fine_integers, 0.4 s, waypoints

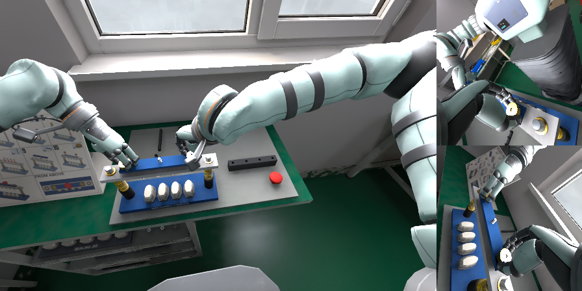R 423 5 203, 0 0 -100, 80 60 0, 24, tips 10 21 104, 20 56 105, 6 58 106. L 422 170 202, 0 0 -100, 46 89 0, 23, tips 12 -22 104, 20 -57 105, 5 -59 105. Base. Head -9 41. Camera 151 -13 549, 64 -12 -76, -16 -99 2
42345,518,20274,14057,28074,-40,2361,1024,2088,10440,1985,5617,10466,583,5801,10552,42168,17037,20185,7450,30505,34,2306,1248,-2204,10400,1995,-5668,10508,542,-5872,10526,0,0,0,-1608,7150

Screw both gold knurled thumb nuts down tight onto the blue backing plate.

42243,292,20206,4553,31053,-91,3094,1020,1730,10441,1982,5905,10463,585,6192,10556,42040,16795,20226,-4120,31159,31,3081,1248,-1814,10402,1995,-6112,10513,541,-6225,10524,14,3,-1,-1605,7149
